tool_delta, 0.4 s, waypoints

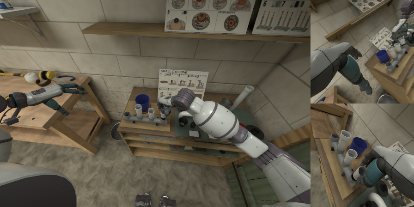R 60 583 431, 0 100 0, -51 0 86, 38, tips 21 29 153, 30 88 154, 6 87 154. L -435 418 373, 24 91 34, -54 41 -74, 119, tips 21 14 152, 30 -130 154, 6 -130 154. Base. Camera 754, 0 75 66, 100 0 0

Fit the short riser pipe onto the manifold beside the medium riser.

R501500500500500500485t503523494i500484496m501495498 L499501501500500500500 B500500500
